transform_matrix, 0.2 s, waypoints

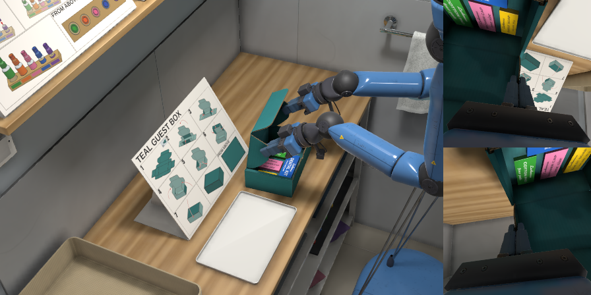R 546 -57 164, 80 6 -60, -8 100 0, 6. L 524 153 165, 79 10 -60, -12 99 0, 6. Base. Camera 3 1328 1309, 37 -65 -66, -89 -45 -6
right matrix: -0.601 -0.082 0.795 0.546 -0.051 0.997 0.065 -0.057 -0.798 -0.002 -0.603 0.164; gripper: 0.006
left matrix: -0.597 -0.121 0.793 0.524 -0.070 0.993 0.098 0.153 -0.799 0.003 -0.601 0.165; gripper: 0.006
base: 0.000 0.000 0.000

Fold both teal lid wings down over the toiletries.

right matrix: -0.492 -0.008 0.871 0.532 0.019 1.000 0.020 -0.054 -0.870 0.026 -0.491 0.152; gripper: 0.000
left matrix: -0.477 -0.197 0.857 0.512 -0.114 0.980 0.161 0.146 -0.872 -0.021 -0.490 0.152; gripper: 0.000
